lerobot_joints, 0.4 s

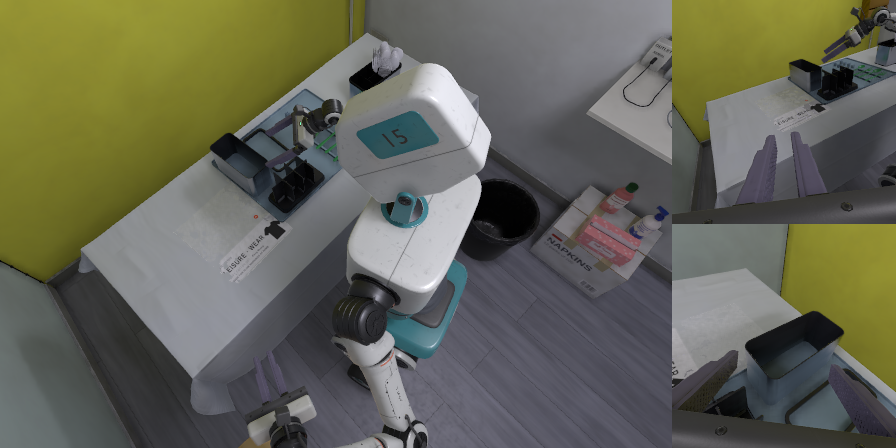R joints 32 46 -29 110 -126 57 4, 594 -183 930, 68 45 -58, 55 -83 0, 122. L joints -45 23 95 130 -52 97 -45, 206 399 1047, 73 -53 -44, -59 -81 0, 20. Torso joints 334. Base. Camera -19 447 1990, 24 -40 -88, -88 -48 -1
{"right_j1.pos": 32.2, "right_j2.pos": 46.2, "right_j3.pos": -29.0, "right_j4.pos": 110.4, "right_j5.pos": -125.7, "right_j6.pos": 56.7, "right_j7.pos": 4.3, "right_grip.pos": 95, "left_j1.pos": -44.6, "left_j2.pos": 23.1, "left_j3.pos": 95.5, "left_j4.pos": 129.7, "left_j5.pos": -52.3, "left_j6.pos": 97.2, "left_j7.pos": -45.1, "left_grip.pos": 16, "t1.pos": 334.0, "forward.pos": 0.0, "left.pos": 0.0, "turn_left.pos": 0.0}

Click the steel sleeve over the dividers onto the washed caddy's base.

{"right_j1.pos": 36.9, "right_j2.pos": 32.3, "right_j3.pos": -33.5, "right_j4.pos": 107.4, "right_j5.pos": -152.8, "right_j6.pos": 67.1, "right_j7.pos": 25.6, "right_grip.pos": 95, "left_j1.pos": -44.6, "left_j2.pos": 23.1, "left_j3.pos": 95.4, "left_j4.pos": 129.7, "left_j5.pos": -52.3, "left_j6.pos": 97.2, "left_j7.pos": -45.1, "left_grip.pos": 16, "t1.pos": 334.1, "forward.pos": 0.0, "left.pos": 0.0, "turn_left.pos": 0.0}
